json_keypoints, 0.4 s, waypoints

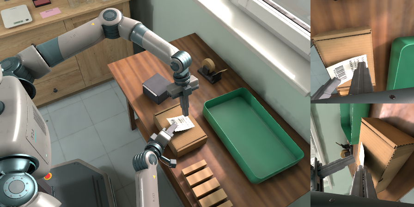R 631 -37 103, 66 63 -40, -46 -9 -88, 0. L 708 15 105, 6 -30 -95, 98 18 0, 0. Camera 384 -560 1035, 18 57 -80, 95 -30 0
{"right": {"points": [551.6, -113.0, 151.6, 635.6, -36.4, 112.0, 626.4, -38.1, 94.2]}, "left": {"points": [701.1, 51.7, 219.2, 718.3, 17.2, 105.1, 698.6, 13.5, 105.0]}}

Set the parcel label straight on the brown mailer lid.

{"right": {"points": [547.9, -113.6, 135.0, 632.0, -37.1, 95.3, 622.7, -38.8, 77.5]}, "left": {"points": [701.1, 51.5, 219.4, 718.1, 17.2, 105.3, 698.5, 13.5, 105.2]}}
